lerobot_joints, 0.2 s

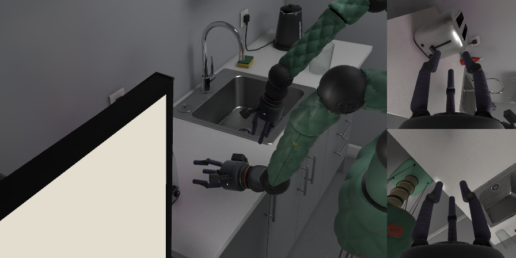R joints -25 7 56 83 -44 36 150, 482 0 167, 25 0 -97, 97 -2 25, 40. L joints 30 -14 76 96 -29 -56 -100, 534 300 196, 97 0 -26, 26 0 97, 50. Torso joints 376. Camera -46 1175 1018, 47 -70 -54, -84 -54 -5
{"right_j1.pos": -24.8, "right_j2.pos": 7.3, "right_j3.pos": 56.4, "right_j4.pos": 83.4, "right_j5.pos": -44.0, "right_j6.pos": 35.9, "right_j7.pos": 150.4, "right_grip.pos": 39, "left_j1.pos": 29.5, "left_j2.pos": -13.7, "left_j3.pos": 75.6, "left_j4.pos": 95.7, "left_j5.pos": -29.0, "left_j6.pos": -55.9, "left_j7.pos": -99.9, "left_grip.pos": 49, "t1.pos": 375.8}

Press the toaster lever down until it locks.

{"done": true}
